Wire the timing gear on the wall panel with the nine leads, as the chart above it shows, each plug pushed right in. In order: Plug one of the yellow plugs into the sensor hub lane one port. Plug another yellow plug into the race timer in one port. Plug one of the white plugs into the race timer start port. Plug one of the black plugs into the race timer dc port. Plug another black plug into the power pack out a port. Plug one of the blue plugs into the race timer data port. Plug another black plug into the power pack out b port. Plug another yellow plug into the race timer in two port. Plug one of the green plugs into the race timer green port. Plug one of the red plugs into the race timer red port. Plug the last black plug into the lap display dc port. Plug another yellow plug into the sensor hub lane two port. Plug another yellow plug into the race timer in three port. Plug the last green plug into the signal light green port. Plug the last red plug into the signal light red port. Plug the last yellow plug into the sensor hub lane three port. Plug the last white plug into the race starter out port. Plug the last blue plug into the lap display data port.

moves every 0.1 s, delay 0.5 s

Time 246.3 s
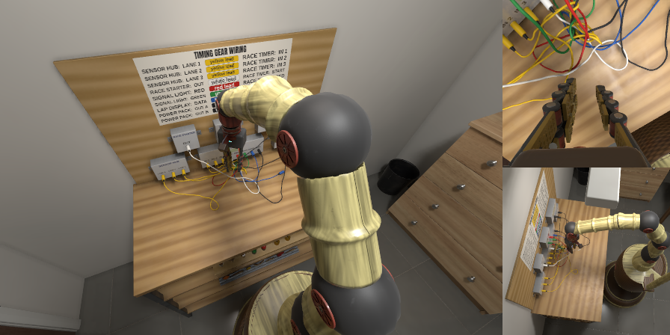C548 R486652387499600498596500472028e524542299 E478548

R547517525501518499500
R545518524501517499500
R539518521501514499500
R531517518501511499500
R519515512501506499500
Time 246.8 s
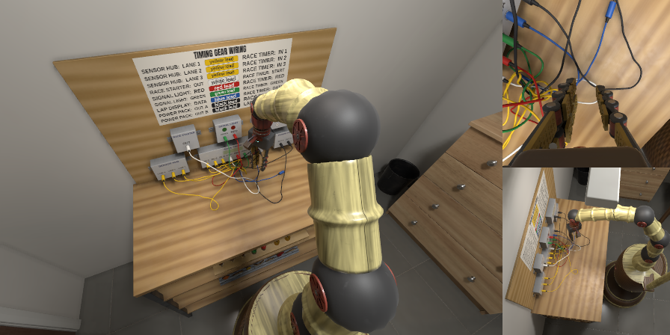C548 R512662398499600499579500439028e531546307 E478548

R509512506
R502506502
hold
hold
hold
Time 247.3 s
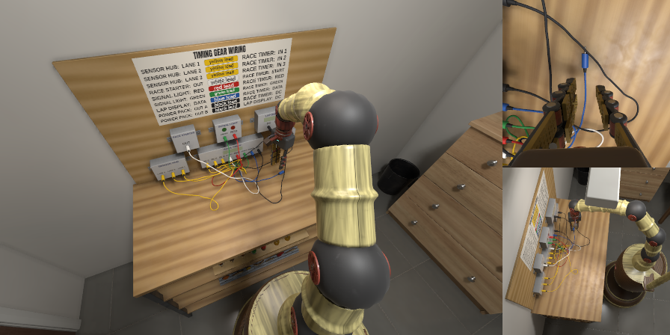C548 R533672410499600499559500419028e537552318 E478548

hold
hold
R499498499
R498498498
hold
